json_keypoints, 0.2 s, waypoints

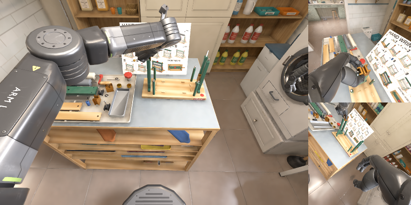R 328 -397 1161, 0 0 -100, 94 34 0, 32, tips 15 23 124, 23 70 125, 6 71 126, -10 40 66, -22 39 60. L 656 25 1078, 57 -16 -80, -12 -99 11, 19, tips 15 -30 124, 24 -65 125, 6 -65 125, -10 -43 56, -22 -42 51. Base. Head 0 50. Camera 73 -3 1437, 63 0 -77, 0 -100 0
{"right": {"points": [327.9, -397.2, 1281.0, 303.3, -405.8, 1161.0, 352.6, -388.0, 1161.1], "thumb": [15.2, 22.9, 124.1], "index": [23.2, 70.0, 125.5], "middle": [6.4, 70.5, 125.5], "ring": [-10.2, 40.0, 65.6], "little": [-21.6, 39.1, 59.6]}, "left": {"points": [587.3, 43.8, 1174.9, 653.8, 5.5, 1080.5, 658.6, 44.3, 1076.4], "thumb": [15.1, -30.4, 124.0], "index": [23.6, -64.7, 125.0], "middle": [6.1, -64.7, 124.7], "ring": [-10.2, -42.6, 55.8], "little": [-22.0, -41.7, 50.9]}, "base": [0.0, 0.0, 0.000], "head": [-0.001, 0.873]}

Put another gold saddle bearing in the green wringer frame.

{"right": {"points": [327.6, -397.3, 1281.0, 303.1, -406.0, 1161.0, 352.5, -388.3, 1161.1], "thumb": [15.3, 22.9, 124.2], "middle": [6.5, 70.5, 125.6], "ring": [-10.3, 39.9, 65.1], "little": [-21.3, 39.1, 59.8]}, "left": {"points": [586.3, 43.6, 1166.6, 653.9, 12.6, 1071.6, 656.9, 36.9, 1068.9], "thumb": [18.0, -56.3, 114.1], "index": [22.0, -51.6, 120.7], "middle": [5.7, -51.8, 119.0], "ring": [-10.3, -42.8, 55.5], "little": [-21.4, -41.3, 51.2]}}
